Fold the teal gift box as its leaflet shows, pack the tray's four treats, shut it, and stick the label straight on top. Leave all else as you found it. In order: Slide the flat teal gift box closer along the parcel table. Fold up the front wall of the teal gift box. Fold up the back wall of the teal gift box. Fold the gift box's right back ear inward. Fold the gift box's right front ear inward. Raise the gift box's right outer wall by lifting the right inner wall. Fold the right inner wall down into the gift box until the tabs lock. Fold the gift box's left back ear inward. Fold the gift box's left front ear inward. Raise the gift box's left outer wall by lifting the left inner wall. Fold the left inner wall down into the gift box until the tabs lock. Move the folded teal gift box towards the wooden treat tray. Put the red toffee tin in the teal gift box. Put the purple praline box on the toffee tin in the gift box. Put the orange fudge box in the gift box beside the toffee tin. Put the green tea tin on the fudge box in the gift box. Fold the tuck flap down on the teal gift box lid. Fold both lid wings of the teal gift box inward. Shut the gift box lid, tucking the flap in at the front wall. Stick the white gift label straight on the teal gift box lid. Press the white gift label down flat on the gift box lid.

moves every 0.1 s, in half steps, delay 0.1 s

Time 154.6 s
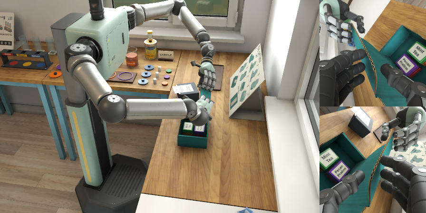C537 R541721544516545588560425528024t500478645i523520647m500520646r477519646e452664469 L550720579484545412454575547023t500522645i523480647m500480647r477480647e520658704

hold
L497496503
hold
L496498501
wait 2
R494494458497490486500t500498500i500502500m500502500r500503500 L511494538499512488500t500502500i500498500m500498500r500498500
R492490422491476471500t500496500i500504500m500505500r500505500 L522490575497524472500t500505500i500495500m500495500r500495500
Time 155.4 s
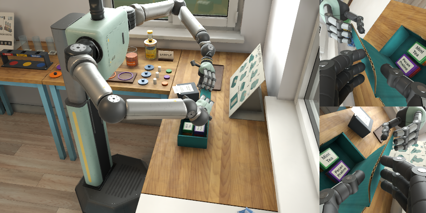C537 R541721543515545588559424529024t500478645i523520647m500520646r477519646e452664469 L549720580484545412456576548023t500522645i523480647m500480647r477480647e520658704

R495492427486460456500 L525492572495538454500
R500496457483448444500t500497500 L517498545494550442500
R505500470481444437500 L515504529495558435500e523460468
R505504476480444435500 L515506521495558433500e524454462
R503506479479444435500 L512502518495558433500
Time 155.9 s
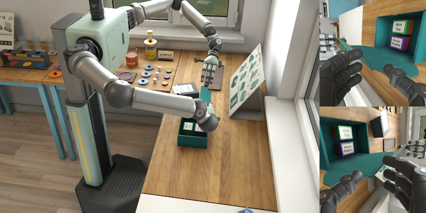C537 R542720528502553585501415553032t500474645i523524647m500524646r477524646e459652473 L555720594472553420518585550033t500526645i523475647m500476647r477476647e520651705

R502504481479444435500 L508504517495558433500e518464465
R501506485479442437500 L508506515495556433500e515478468
R503510487479442437500 L507510513495556433500e512482474
R504512489481444437500e515474521 L509512510495558433500e513482476
R504512489480444435500e507484511 L506514509494558432500e508488482
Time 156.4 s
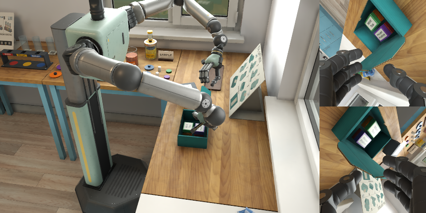C537 R543723522496568573429447546033t500474645i523524647m500525646r477524646e467639480 L558722599471568433583553518033t500526645i523475647m500476647r477475647e523642698

R501514487480444435500e501492504 L506512509495558433500e504492491
R502512489481446439500e495496497 L506510507494554438500e503496495
R499508494487468464500e500502500 L501508506497534460500
R500502498495488487500 L499502502
R498498500
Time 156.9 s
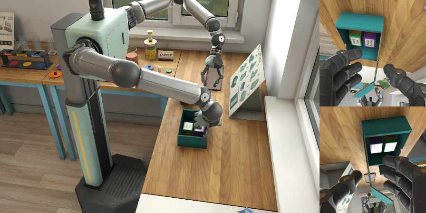C537 R544726519502578562401492513033t500474645i523524647m500525646r477524646e466636480 L560726601480579441597507477033t500526645i523475647m500476647r477475647e523640696

hold
R497502503t500501500i500498500m500499500r500499500 L497502497t500498500i500502500m500502500r500502500
R499518515500500498500t500502500 L494518485500500498500t500497499
R503536528499500494500t500506499i500496499m500497500r500497500e510536500 L492534473499502494500t500493498i500504499m500504499r500504499
R506544534499500494500t500501500i500499500m500501500r500501500 L492544465499502494500t500499500i500501500m500501500r500501500
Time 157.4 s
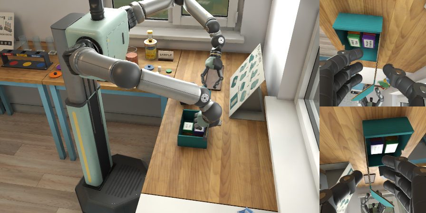C537 R545731523503579562401494513030t500476645i523522647m500524646r477523646e466639480 L560730598481579441597505477029t500524644i523477647m500477647r477477647e525641694

R505540530499500494500t500504499i500497499m500498500r500498500 L492540467499502494500t500500501i500502500m500502500r500502500
R503522520t500500501i500499500m500499500r500499500 L493524481t500498501i500504500m500504500r500504500
Rt500504500i500496500m500496500r500496500 Lt500496500i500505500m500505500r500505500
R496498501i500496500m500496500r500496500 Lt500495500i500505500m500505500r500505500
Rt500505500i500496500m500496500r500496500 Lt500495500i500505500m500505500r500505500
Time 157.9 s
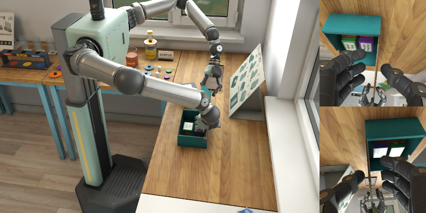C537 R546736527505579561401497513023t500479645i523519646m500520646r477520646e468643480 L559735593483579441597503476020t500520645i523482646m500482647r477482646e527644691

Rt500504500i500496500m500496500r500496500 Lt500496500i500505500m500505500r500505500
Rt500504500i500496500m500496500r500496500 Lt500495500i500505500m500505500r500505500
Rt500504500i500496500m500496500r500496500 Lt500495500i500505500m500505500r500505500
Rt500504500i500496500m500496500r500496500 L498498499t500495500i500505500m500505500r500505500
Rt500504500i500496500m500496500r500496500 Lt500501500i500505500m500505500r500505500
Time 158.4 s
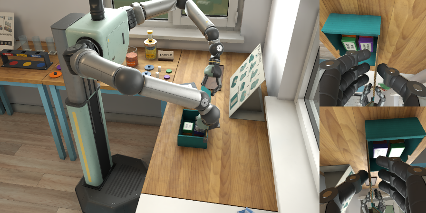C537 R546737527505579561401497513012t500485645i523513646m500515646r477515646e468643480 L559735593483579441597503476008t500515645i523489647m500489647r477489647e527644691

Rt500504500i500496500m500496500r500496500 Li500505500m500505500r500505500
Rt500504500i500496500m500495500r500496500 Li500505500m500505500r500505500
Rt500499500i500496500m500495500r500496500 Lt500497499i500500499m500501499r500500499
Ri500495500m500495500r500496500 Lt500491497i500502498m500502498r500502498
Ri500495500m500495500r500496500 Lt500497500i500502500m500502500r500502500
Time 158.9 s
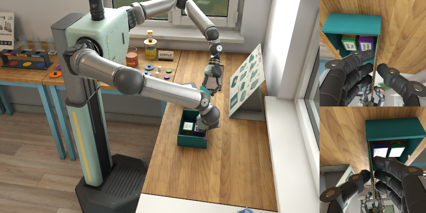C537 R546736527505579561401497513004t500487645i523508646m500509646r477510646e468643480 L559735593483579441597503476003t500515645i523494646m500494646r477494646e527644691

Rm500495500r500496500 Lt500501501i500500501m500499501r500500501
Rt500503500i500499500m500499500r500499500 Lt500497499i500502500m500502500r500501500
Rt500509496i500497498m500498498r500498498 Lt500490495i500504497m500505497r500504497
Rt500515494i500494497m500495497r500495497 Lt500486493i500506496m500507496r500506496
Rt500515493i500493496m500493497r500494497 Li500506497r500505497
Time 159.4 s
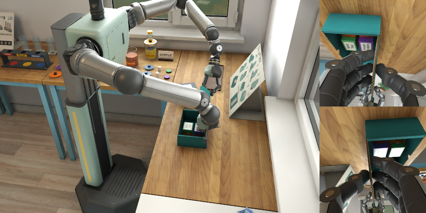C537 R546736527505579561401497513000t500488644i523505646m500505646r477506646e468643480 L559735593483579441597503476000t500512644i523495646m500495646r477495645e527644691

R494498501500504500500i500492496m500493497 L497498503500496500500t500487495i500507498m500507497r500506498
R486500503502520501500r500494498 L488498503499480502500t500488495
R479500505505536503500 L478498503497462505500
R473500506505544505500 L472500503497454505500i500506497r500508497
R473500508507546504500 L471500501495454505500
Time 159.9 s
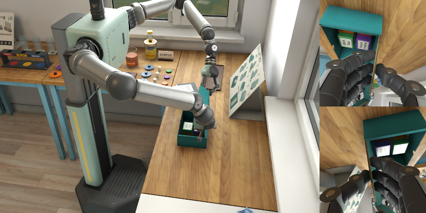C537 R543737528515578561405495531000t500489644i523504645m500505646r477506646e462645475 L557736593492578437600505494000t500511644i523497646m500495646r477494646e525647696

R478502509509546504500 L475500498494452508500i500504498r500509496
R480502511509546504500i500495498r500491496 L476502495494452508500e486514526
R479504515511546502500 L476502493491454506500e488514519
R479506517513546501500 L475502491489454505500e493520512
R482506519513546501500 L475504489487454505500e497520507
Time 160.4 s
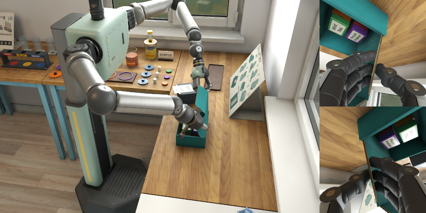C537 R538737531542572555430487570000t500489644i523503645m500505646r477507646e443653463 L550736592520573434590513541000t500511644i523497645m500495646r477494646e518653707

R484506520515544501500 L478504487487456505500e502522500
R485508522516544498500 L480504484487454505500e509526494
R489508523516544498500 L482504484484454504500e510526483
R489508523516544496500 L483504481484456502500e515530476
R491510525515542494500 L487506478482458500500e517538469
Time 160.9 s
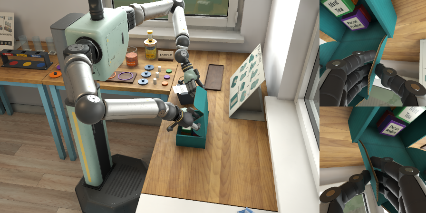C537 R535737536564565542465476591000t500490644i523504646m500505646r477507646e435660461 L546737589545565439565523572000t500511644i523497645m500495646r477494646e520659705

R491512525514536489500 L485506481480462494500i500503499r500510495
R489514523512532483500 L483508481481466490500
R488516519508524482500 L482510484484476485500e502580473
R487518513502510481500 L482510494490488482500i500506497e494582477
R486520510499502480500t500511495i500492496m500492496r500490495 L484512500493496481500e490580476
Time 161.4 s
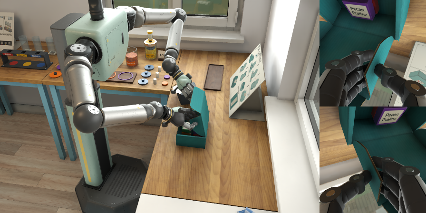C537 R533739539580553529486470594000t500490643i523505646m500506646r477507646e432668461 L542739585564553445547530583000t500511643i523494647m500495646r477495646e522672699

R487520507497500480500 L488512501495500479500e489576470
R487522507495500481500 L488512501494500477500e484580467
R483530508493498471500 L484520502493500469500e467602465
R477540507490496459500 L478530503492500457500e444620470
R473546506485494454500 L477536507496502450500e430612484
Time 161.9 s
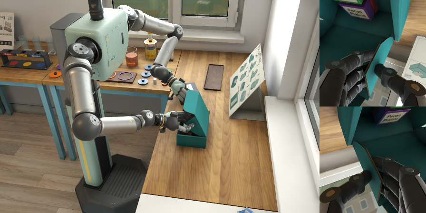C537 R529743540590535527480476595000t500490643i523505646m500506646r477507646e429679463 L538743586574536443551524582000t500511643i523495646m500495646r477495646e517693692

R474546502481492455500 L478536509500506449500e432584500
R484534502485494471500 L485524506500506465500e456548504
R495518503493498487500t500510497r500489495
R499508502 L498498500499500496500
hold
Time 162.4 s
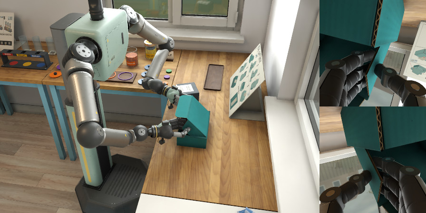C537 R525749540595513528473491596000t500490643i523505646m500506646r477507646e429694468 L535749588579514441559509581000t500511643i523495646m500495646r477494646e504712691

hold
Rt500509497i500493497m500492497r500491496 Lt500490496m500509496r500511495
Rt500504499i500497499m500497499r500496499
Rt500499500i500500499m500501500r500501500
Ri500501500
Rt500499500
Rt500499500i500501500m500501500r500500499
Rt500498500i500502500m500502500r500502500
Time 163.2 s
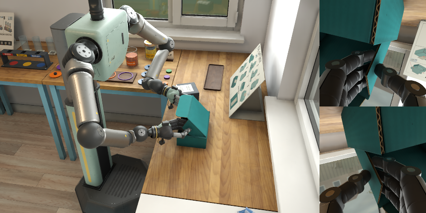C537 R525750540595513528473491596002t500488644i523507647m500508646r477509646e429694469 L535749588580513441558508581000t500511643i523495646m500495646r477494646e504712691

Rt500494500i500507500m500507500r500508500 L498500500
Rt500492500i500509500m500508500
Rt500492500
Rt500496500
Rt500500501
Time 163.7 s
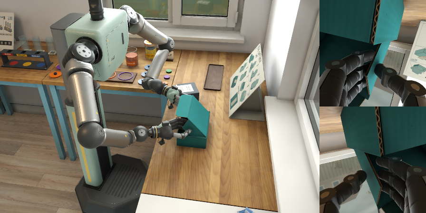C537 R525750541595513528473492596017t500480644i523515646m500515646r477516646e429694469 L535749588580513441558508581000t500511643i523495646m500495646r477494646e504712691

hold
R486496503
R472494504
R464494504t500501500e488494495
R464494504498498500500
R455486484486488510500
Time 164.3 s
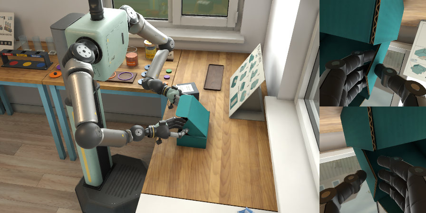C537 R520749541595513528473492596017t500481645i523516647m500516646r477516646e427694468 L535749588580513441558508581000t500511643i523495646m500495646r477494646e504712691

R441476458473474523500e409392445
R452466452466466531500e393370449
R474464459465464533500
R491460469463462533500t500498500i500503500m500502500r500502500
R502454483461462534500t500495500i500506500m500506500r500506500
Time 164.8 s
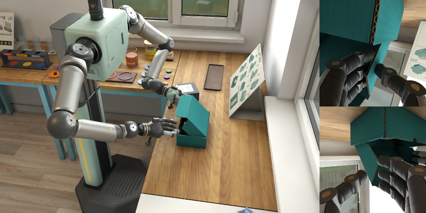C537 R509743533582539542452507587017t500481645i523516647m500516646r477517646e408670458 L534749588580513441558508581000t500511643i523495646m500495646r477494646e504712691

R507450496461464534500t500491500i500509500m500509500r500509500
R514442505459462536500t500489500i500511500m500511500r500511500
R517436512456458539500t500488500i500512500m500512500r500512500 Lt500490496i500505498r500512494
R526436523452456540500t500487500i500512500m500512500r500512500
R539448544455460537500t500487500i500512500m500512500r500512500
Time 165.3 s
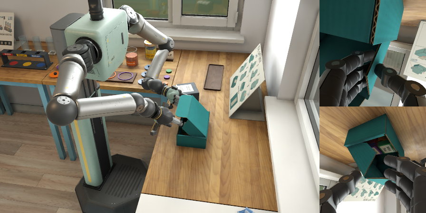C537 R510731532548576545421515559038t500471645i523528647m500528647r477528646e417654457 L535749588580513441558508581000t500511643i523495646m500495646r477494646e504712691

R548462563459464534500t500489500i500510500m500510500r500510500
R552474580464468531500
R559484591467472526500i500503500r500503500
R555498600474478521500
R542514609484486512500e613486631
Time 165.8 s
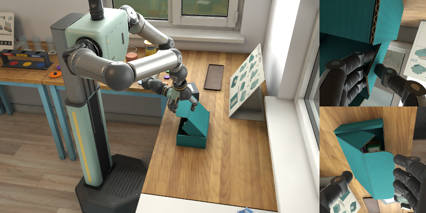C537 R522723548510597522403504525065t500458645i523541647m500540647r477541646e465634480 L535749588580514441558508581000t500511643i523495646m500495646r477494646e504712691

R525530589491492506500e574502596
R510540543
R500534508
hold
R497502497
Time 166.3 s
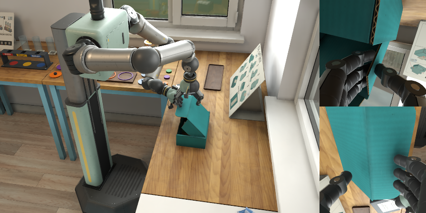C537 R529731565502599514402500518066t500457645i523541647m500541647r477541646e482635500 L535749588580514441559508581000t500511643i523496646m500495646r477494646e504712691

hold
hold
Lt500494498i500503499m500505498r500508496
Lt500499500i500501500m500501500r500501500
Lt500501500i500499500m500499500r500499500
hold
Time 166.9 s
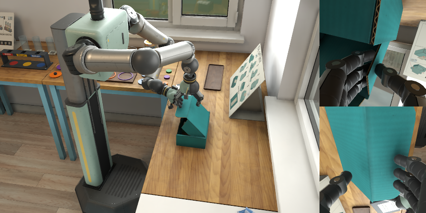C537 R529731565503599514402500518066t500457645i523541647m500541647r477541646e482635500 L535749588580513441558508581000t500512644i523495646m500494647r477493647e503712691

Lt500501499i500499499m500499499r500499499
Lt500501500i500498500
Lt500504500i500496500m500496500r500496500
Lt500508501i500490501m500491500r500492500
L498498499t500510501
Lt500506501m500493500
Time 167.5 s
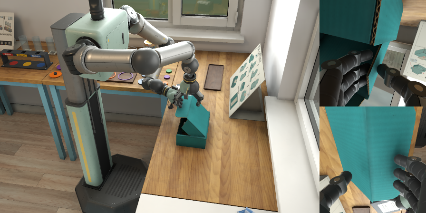C537 R529731565503599514402500518066t500457645i523541647m500541647r477541646e482635500 L535749588579513441559508581014t500519644i523487646m500487646r477486646e503712691

Lt500501500
Lt500498500i500498500
L492498500t500497500r500499500
L481496505e482508512
L469494507e468516522
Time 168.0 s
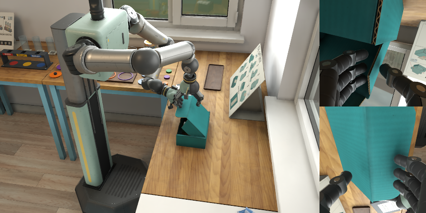C537 R529731565502599514402500518066t500457645i523541647m500541647r477541646e482635500 L533749588579513441559508581018t500519645i523484647m500483646r477484646e502713692

L465492508e464518521
L464488521504504501500e465504541
L466482555511512504500e464460591
L481480576519524504500e476408625
L517482570526534506500
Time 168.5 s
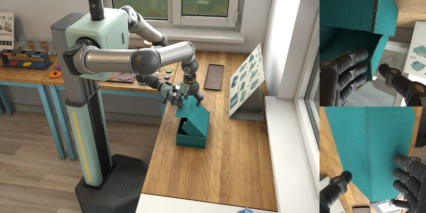C537 R529731565503599514402500518066t500457645i523541647m500541647r477541646e482635500 L525746596575519437563505577017t500518645i523483647m500483646r477483646e493712703

L547486559533538509500
L562490543533538511500t500504500i500496500m500496500r500496500
R497500497 L570496525533538511500t500505500
L574500515535538510500i500496500r500496500
L579502506536538512500
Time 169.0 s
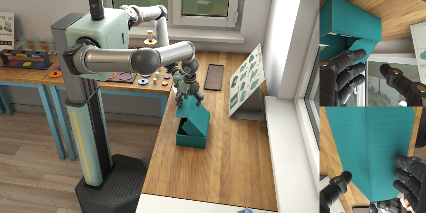C537 R529731565502599514402500518066t500457645i523541647m500541647r477541646e482636500 L538744608549544425586492551023t500521645i523480647m500480646r477480646e493676727

L594508488538540514500
L605518467542542513500
L605524447540542511500e618504384
L595528432538540512500e622494356
L581530423533534511500
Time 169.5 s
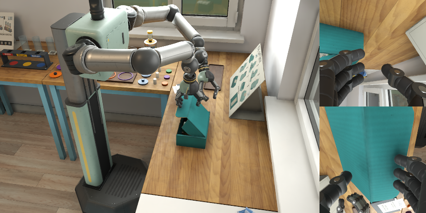C537 R529731565502599514402500518066t500457645i523542647m500541647r477541646e482635500 L564749601515572432599491512026t500523645i523479647m500479646r477479646e512671713

L566532415531530509500
Ri500499500 L537534403524522507500
L512532392517516502500
Ri500499500 L496534386513512501500
L487536386511510502500
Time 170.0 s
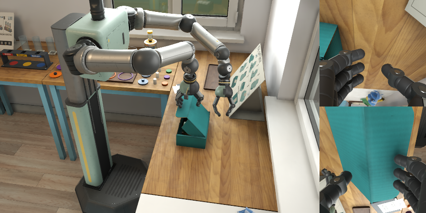C537 R529731565503599514402500518066t500457645i523541647m500541647r477541646e482635500 L577759575495586449599498487026t500523645i523479647m500479646r477479646e533670670

L473544395508508500500
L463548406506504501500
L473530447
L490508482
L499498502500500498500
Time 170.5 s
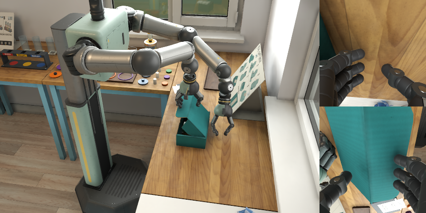C537 R529731564503599514402500518066t500457645i523541647m500541647r477541646e482635500 L571769553491588454599501483026t500523645i523479647m500479646r477479646e531675640

hold
hold
L490500500500502500500
R498502500 L482500502
R492512502 L480502503500504500500
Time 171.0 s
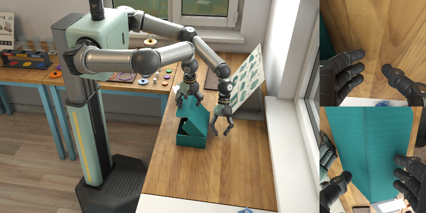C537 R529731565503599514402500518066t500457645i523541647m500541647r477541646e482635500 L570769553491588454598500482026t500523645i523479647m500479646r477479646e531676640

R489526505500502500500 L482500502
R487532505500504500500 L486500501
R487534505500504500500t500501500i500499500m500499500r500499500
R494538501t500503499i500498500m500498500r500498500
R500542500499500496500t500506499i500497500m500497500r500497500 L496498499
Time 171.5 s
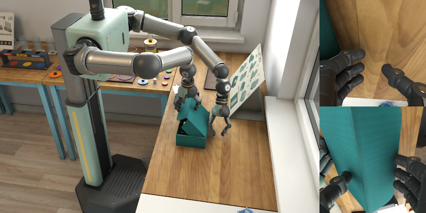C537 R526738566502599514402499520065t500457645i523541646m500541647r477540646e483639500 L567770553490588454598500480026t500523645i523480647m500479646r477479646e532676642

R502538500496500484500i500495500
R500530500494500473500i500492500m500497500r500498500 Li500498500
R500522498492500465500m500496500r500498500
R500520498491500463500t500503501i500491500m500495500r500497500
R498520499492500467500t500503500i500492499m500495500r500497500
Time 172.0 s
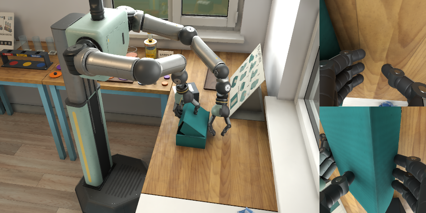C537 R527746566523597509404521520058t500462644i523539647m500538647r477537646e483644498 L567770553490588454598500480026t500523645i523480646m500479646r477479646e532676642

R498518500493500471500t500504500m500495499r500497500e502512501
R494518501494500475500t500504500i500494500r500497500e503510503 Li500497500
R492518502495500479500t500504500m500496500r500497500
R490518500497500486500t500504500r500497500
R488516501499500496500i500497500m500498500
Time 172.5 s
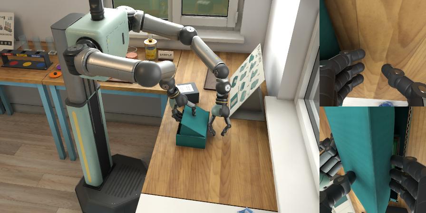C537 R526751566544590505411543518051t500465645i523534646m500533646r477533646e483647498 L567770553490588454598500480026t500523645i523479646m500479646r477479646e532676642

R481510505503500514500t500501500i500499500m500500499r500501500
R475506506507500529500t500501500i500500499
R479504505508500535500t500502500
R486506501509498539500t500501500m500500501r500499500 Li500500501
R492508500510498543500t500505500i500498501m500499501r500497500 Li500501500
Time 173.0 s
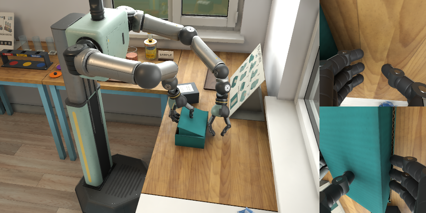C537 R522753567527596509405524520054t500461645i523534646m500533645r477534646e483649498 L567770553490588454598500480026t500523645i523477646m500479646r477479646e532676642

R496506501511500545500t500507499i500498500m500498500 Li500502500
R498506500510500543500t500508499i500497500m500497500
R498506500509500539500t500503500i500501500m500502500r500503500
R499506502506500527500
R499504502504500516500
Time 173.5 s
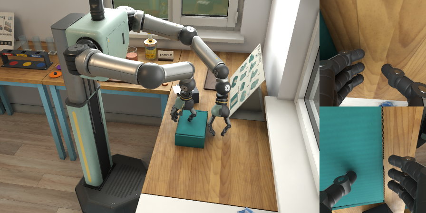C537 R521755567491598516403488520050t500465645i523533646m500533646r477532647e485651501 L567770553490588454598500480026t500523645i523479647m500479646r477479646e532676642

R497504503502500508500t500499500
R496502501
hold
Rt500500501
R497496503502502501500t500501500i500499500m500499500r500498500 L498498500
R496462509505516505500t500505500i500495500m500495500r500495500e494484493 L504490499
